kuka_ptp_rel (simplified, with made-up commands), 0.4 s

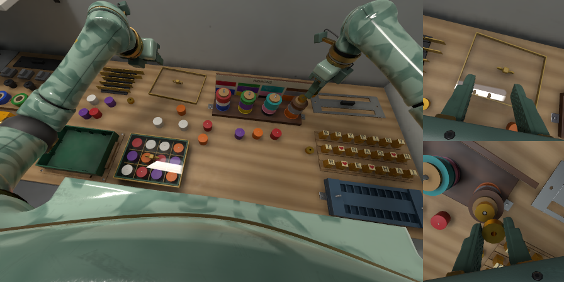R joints 67 37 -57 80 108 -123 -146, 548 -269 143, 0 0 -100, 69 -72 -1, 27. L joints 43 39 -31 107 67 -104 -112, 575 273 181, 57 -1 -82, 0 -100 1, 47. Torso joints 354. Base. Camera 122 8 568, 43 6 -90, 14 -99 0

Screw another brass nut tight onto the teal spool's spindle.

R: PTP_REL {A1 3.56, A2 -10.59, A3 -2.31, A4 -2.13, A5 1.88, A6 -4.83, A7 -11.62}
R: GRIP(16.8)
